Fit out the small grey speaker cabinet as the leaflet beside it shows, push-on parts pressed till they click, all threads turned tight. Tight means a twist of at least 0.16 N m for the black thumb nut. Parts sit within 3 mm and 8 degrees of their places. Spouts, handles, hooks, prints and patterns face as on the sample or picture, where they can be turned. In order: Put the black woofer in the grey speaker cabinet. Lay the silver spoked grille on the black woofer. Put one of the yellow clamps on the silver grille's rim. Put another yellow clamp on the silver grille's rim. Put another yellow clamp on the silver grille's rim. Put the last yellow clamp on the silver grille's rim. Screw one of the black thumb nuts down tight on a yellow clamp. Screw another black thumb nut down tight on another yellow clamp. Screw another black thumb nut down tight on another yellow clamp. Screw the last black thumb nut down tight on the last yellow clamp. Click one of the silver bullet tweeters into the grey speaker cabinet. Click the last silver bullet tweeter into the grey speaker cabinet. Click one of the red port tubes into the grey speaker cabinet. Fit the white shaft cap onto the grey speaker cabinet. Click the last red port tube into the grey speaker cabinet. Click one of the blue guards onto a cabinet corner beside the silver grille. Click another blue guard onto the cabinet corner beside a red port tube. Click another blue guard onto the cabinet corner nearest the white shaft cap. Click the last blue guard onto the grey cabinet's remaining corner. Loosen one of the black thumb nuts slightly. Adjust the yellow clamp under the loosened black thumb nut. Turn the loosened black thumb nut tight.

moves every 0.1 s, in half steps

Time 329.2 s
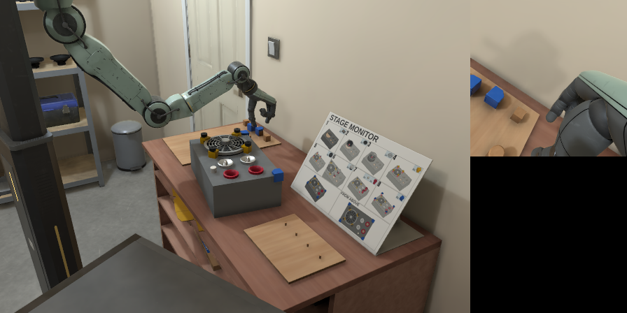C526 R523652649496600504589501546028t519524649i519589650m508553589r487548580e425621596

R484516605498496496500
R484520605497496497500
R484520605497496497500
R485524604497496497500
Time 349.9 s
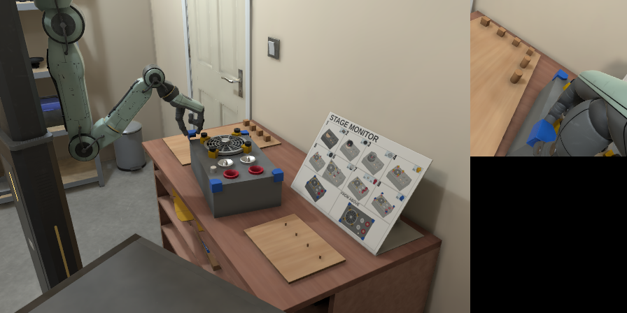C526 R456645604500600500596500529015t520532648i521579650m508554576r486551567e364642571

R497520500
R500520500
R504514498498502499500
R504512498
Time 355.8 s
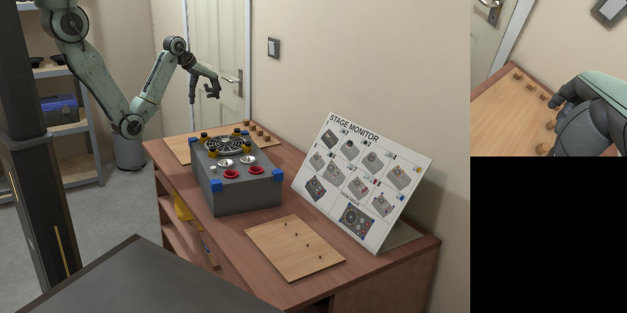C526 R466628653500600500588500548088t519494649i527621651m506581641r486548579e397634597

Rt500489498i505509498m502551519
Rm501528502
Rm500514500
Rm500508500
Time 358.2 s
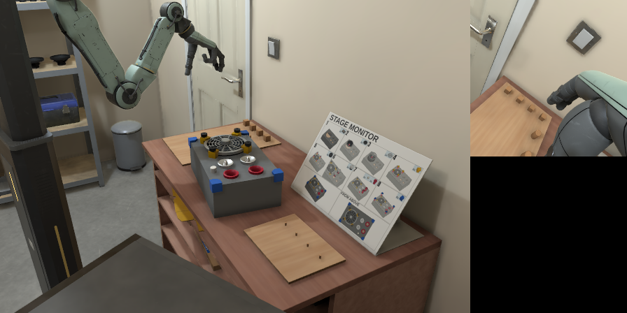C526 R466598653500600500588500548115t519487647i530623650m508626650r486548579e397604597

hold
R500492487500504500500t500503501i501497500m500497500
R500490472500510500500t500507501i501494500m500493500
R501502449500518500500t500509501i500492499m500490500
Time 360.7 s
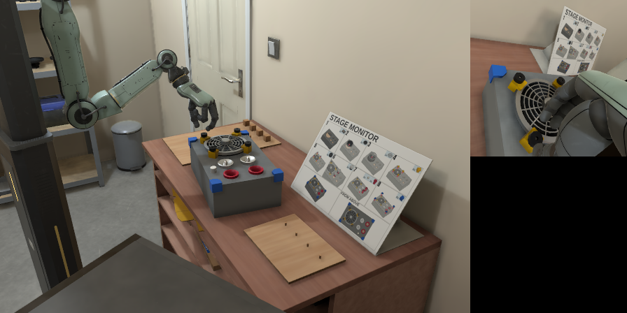C526 R467637599500600500590500456034t519530648i531582650m509582650r486548580e367612572

R500528500
R501526498
R501522498
R500516500
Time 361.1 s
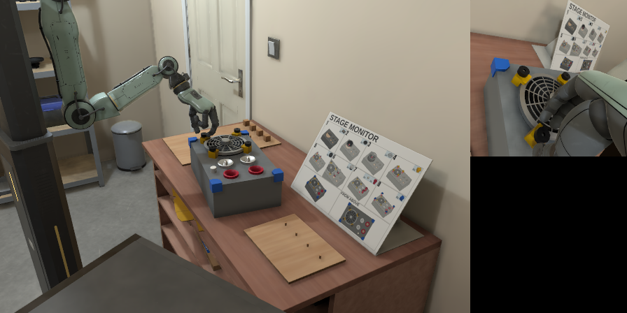C526 R467642598500600500590500456034t519530648i531582650m509582650r486548580e365612571

R499510502
hold
hold
hold
Rt500503500i500496500m500497500
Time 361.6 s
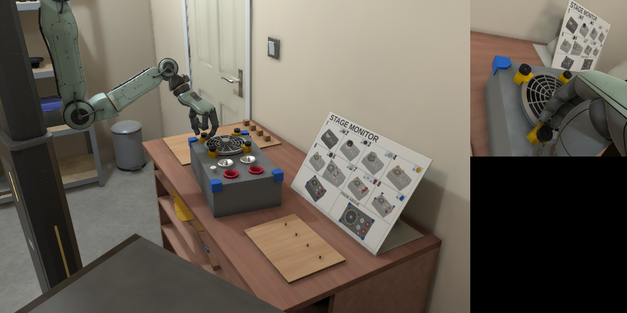C526 R467644599500600500590500456034t519530648i531582650m509582650r486548580e364612571

Rt500505500i500495500m500495500
Ri500494500
Rt500504500i500494500m500495500
Rt500503500i500494500m500495500
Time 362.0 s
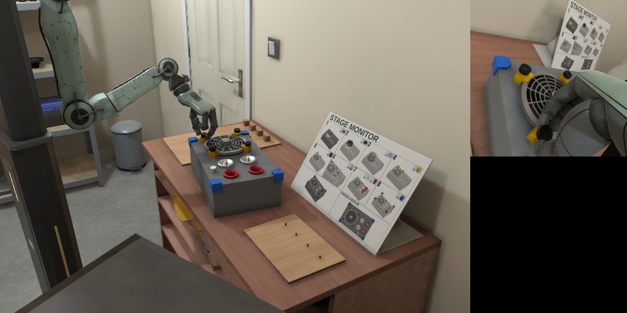C526 R467644599500600500590500456021t520535648i531574650m509576650r486548580e364612571

Rt500503500i500494500m500495500
Rt500504500i500499500m499500500
Rt500504499i499496499m499497499
Rt501516495i498491496m499492496r500500497
Rt503526490i498485494m499486494r500500496
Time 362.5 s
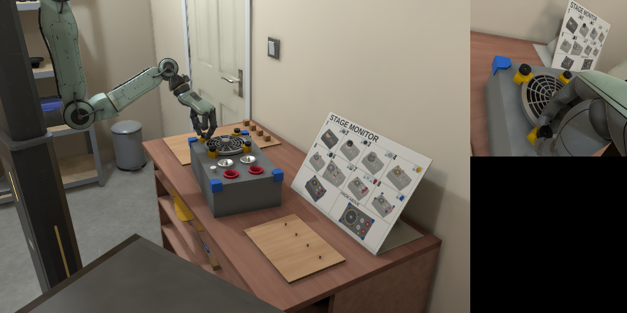C526 R467644599500600500590500456015t520538648i530572650m508573649r486548578e364612571

R500500500499486502500t502521493i498488496m500489496
R500498500499462502500i498488496r500500497
R500498500500448500500t501522493i498487496m500490496r500500497
R500500500501444498500t500526491i498485495m499488495r500500497
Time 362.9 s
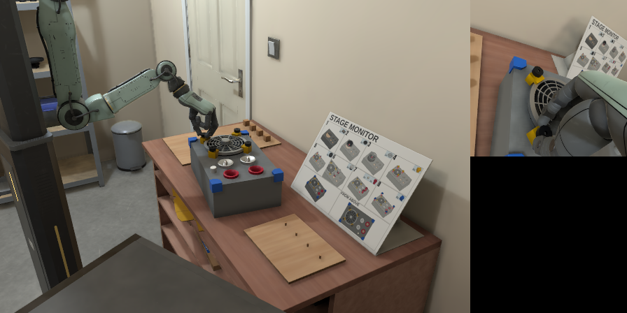C526 R467644598499600499599501484014t524538648i531572650m508571649r487548574e361612570

R500500500501442498500t498529489i497483494r500501497
R500500500500442500500t497530488i496482493m500488494r500501497
R500500500500442500500t495526490i497484494m501490495r500501497
R502498501501442498500t494528489i497482493m501489495r500501497
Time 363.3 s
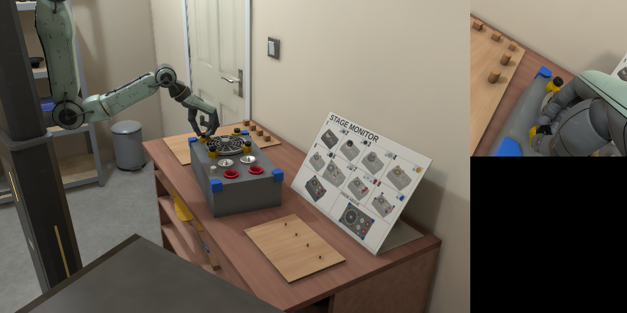C526 R467644598500600499596500527011t526540648i532572650m507568648r486550570e358612570

R500498503500442500500m500491496
R499498504500440500500t492529488r500501498
R499498504500440500500r500502499
R500500503500442500500
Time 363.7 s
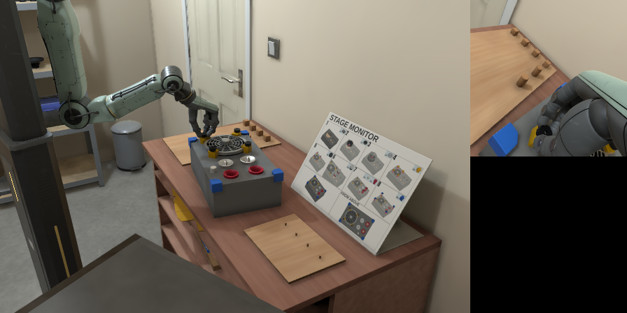C526 R467644598501600499576500566012t522539648i532571650m507570649r486552568e364612572

R500500503500442503500
R500500503500442503500
R502500501500456500500
R502498501500478500500t498529488i496484494m500488494
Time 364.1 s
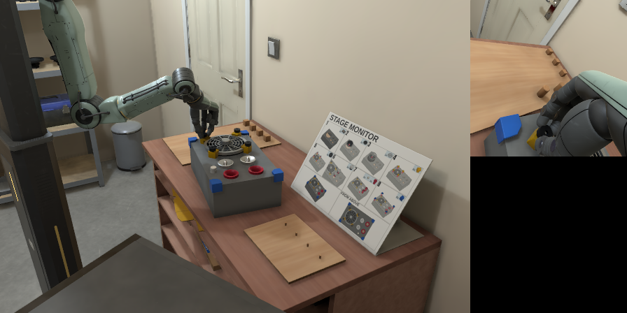C526 R467644598501600500547500588013t520539648i532570650m507571649r486552568e374612572

hold
hold
hold
Rt499515495i498492497m500493497
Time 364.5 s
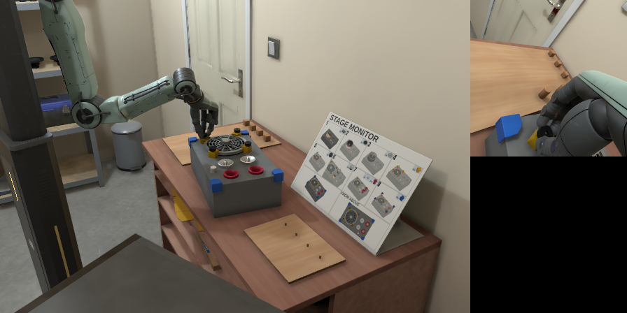C526 R467644598501600500546500589013t519539648i532570650m507572649r486552568e375612572

Rt501500500i501500500m500499500
Ri500501500m500501500
R502498501t499500500
Ri499501500m500501500
Rt499500500m500501500
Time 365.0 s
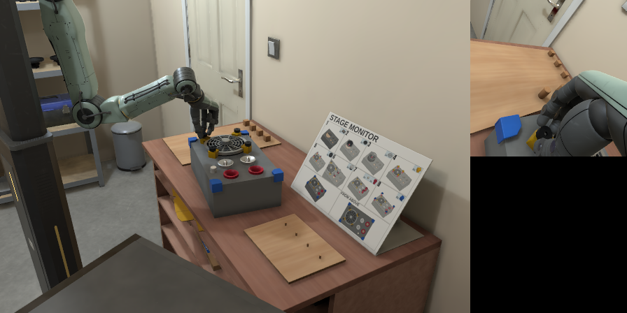C526 R467644599501600500547500588018t520536649i532572650m507573650r486552568e375612572

Rt499497499i500505499m500505499r500500501
Rt499493499i500511499m500509500r500498505
Rt499489499i499514499m501511500r500499506
Rt500491500i499511500m501510500r500499506
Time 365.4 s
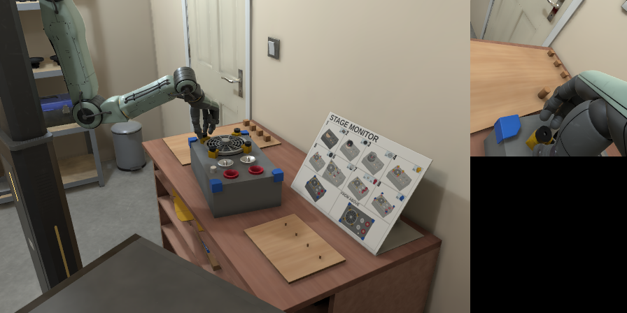C526 R467643599501600500547500588039t519527648i531585649m508584649r486551573e375612572

Rt500496501i499505501r500499506
Rr500498505
R500500500499502502500r500498504
R504504495499516502500m500500501
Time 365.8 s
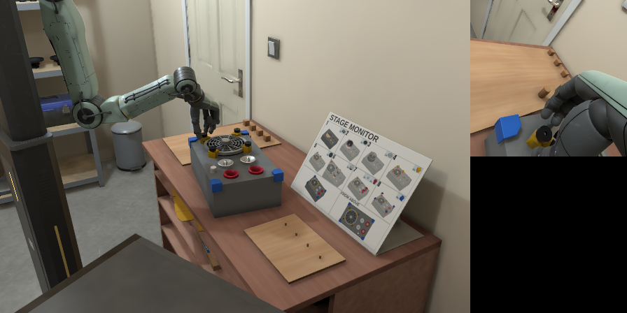C526 R467644598500600499549501587045t519525649i531588650m508588649r487548579e375612572

R508508494500530500500t500503500i500497500
R505512494500532500500t500504500i500495500m500496501
R501512498500528500500i500498500m500499500
R500508500501518498500t501507499i500497499m500496499r500500498
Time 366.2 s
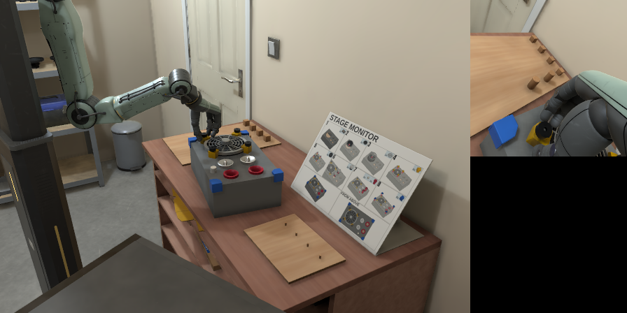C526 R468646598499600500567501575038t519528649i531584650m508586650r487548580e370612572

Rt500501500i500499500m500499500r500501500
Rt500503499i500497499m500497499r500500499
Rt500499500i500499500m500499500r500500501
Rt500503500i500496500m500496500
hold
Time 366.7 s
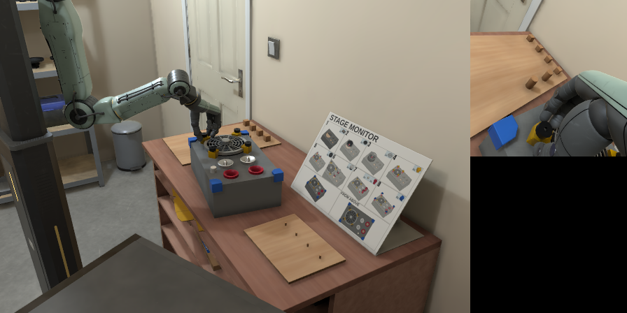C526 R468646598500600500567500574032t520531648i531581650m508583649r487548579e369612572

Rt500503500i500496500m500496500
Rt500503500i500501500m500496500
Rt500503500i500501500m500496500
Rt500499500i500499500m500501500
Rt500504499i500496500m500499500r500500499
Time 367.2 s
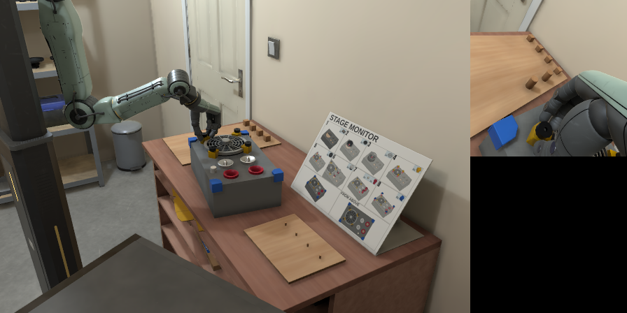C526 R468646598500600500567500574027t520534649i531580650m508579649r487548579e369612572

R500500500500498500500t500505498i500496499m500498499r500500497
R500500503500484500500t500506499r500500496
R500500503499470502500i499496499m500497499r500500496
R502500501499464502500r500501497
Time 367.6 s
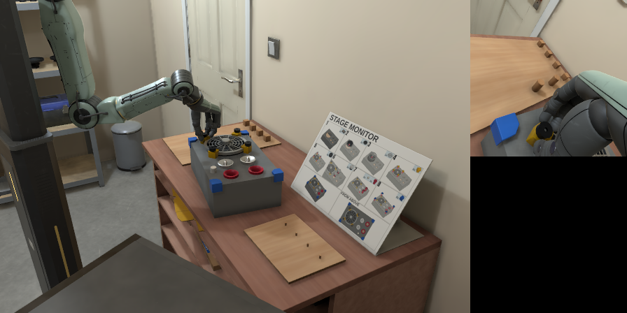C526 R468646598500600499556501583025t521534649i530579650m508577649r487549575e372612572

R502500501500466500500m500499500r500501498
R499502502500480500500
R499502502500492500500r500500499
hold
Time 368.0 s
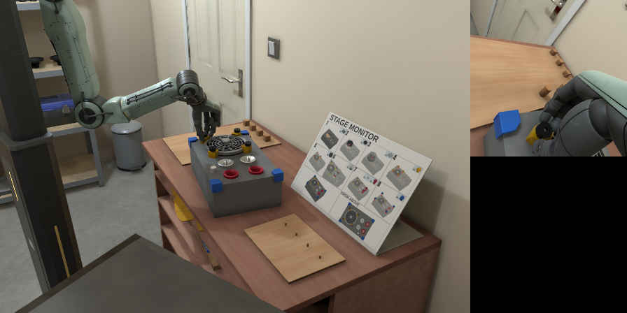C526 R469646598500600499544500590025t522534649i530579650m508577649r487549573e377612572

hold
R500502500500492500500
R500502500500482500500t497506498
R499502502499478502500
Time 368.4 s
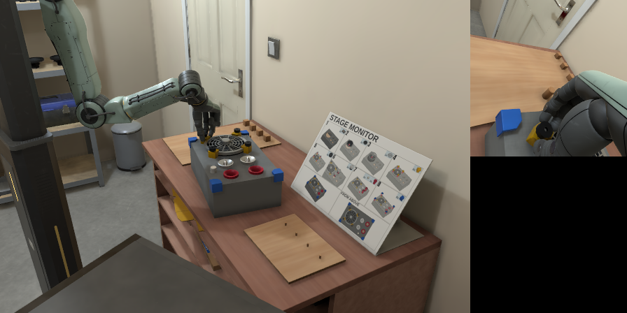C526 R468646598500600499537500593025t520535648i530579650m508577649r487549573e379611572

R502502501499480502500
R502502501500488500500
R500500500
hold
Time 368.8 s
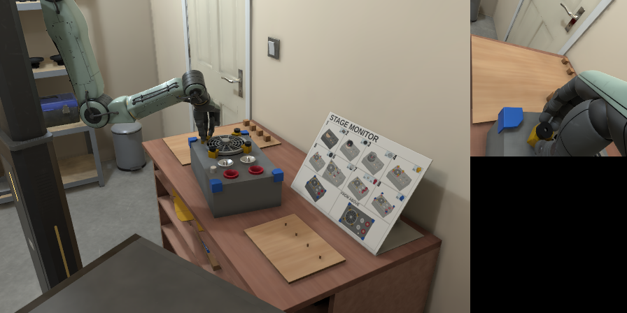C526 R468646598500600499530501595024t518535648i530578650m508578649r487549573e381611572

hold
R500502500500508500500
R500502500500516500500
R498500499500518500500t501505499i500498499m500498499
